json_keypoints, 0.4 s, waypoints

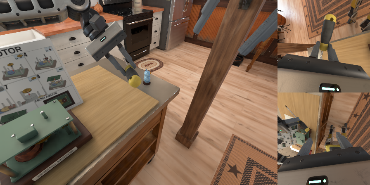R 389 -40 382, 0 31 -95, 0 -95 -31, 79. L 447 168 247, 0 -63 -77, -51 67 -55, 26. Base. Head 18 41. Camera 120 26 456, 72 24 -66, 31 -95 0
{"right": {"points": [389.2, -77.4, 496.1, 389.0, 6.8, 397.3, 389.0, -87.4, 366.7]}, "left": {"points": [447.1, 244.5, 339.9, 435.0, 183.8, 234.5, 458.7, 152.9, 259.8]}, "base": [0.0, 0.0, 0.000], "head": [0.317, 0.715]}

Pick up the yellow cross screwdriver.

{"right": {"points": [382.5, -69.5, 507.0, 382.9, 28.9, 427.9, 383.1, -36.5, 385.2]}, "left": {"points": [403.2, 208.5, 347.7, 392.7, 105.9, 285.6, 412.2, 102.7, 290.9]}}
